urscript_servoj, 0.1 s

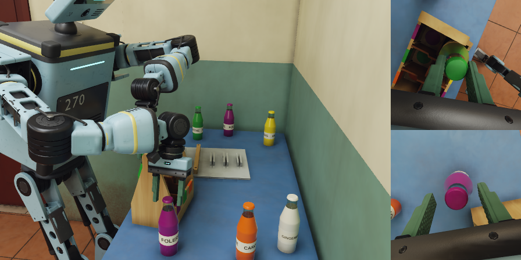R joints 91 29 -86 88 -110 98 -38, 514 -187 179, 3 -24 -97, -99 -11 0, 60. L joints 114 9 -106 107 88 -61 31, 377 -68 237, 9 -23 -97, -92 -38 0, 29. Torso joints 491. Base. Camera 902 -921 697, -36 86 -35, 92 39 1
servoj([1.5813, 0.4978, -1.5061, 1.5293, -1.9226, 1.7101, -0.6605]) # right
rq_move(116) # right
servoj([1.9853, 0.1595, -1.8451, 1.8632, 1.5382, -1.0704, 0.5364]) # left
rq_move(187) # left
set_torso([0.491])
set_base([0.000, 0.000, 0.0000])

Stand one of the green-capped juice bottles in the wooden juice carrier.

servoj([1.5709, 0.4959, -1.5114, 1.5246, -1.9297, 1.6986, -0.6606]) # right
servoj([1.9285, 0.1452, -1.8973, 1.8477, 1.4690, -1.0274, 0.5541]) # left
rq_move(254) # left
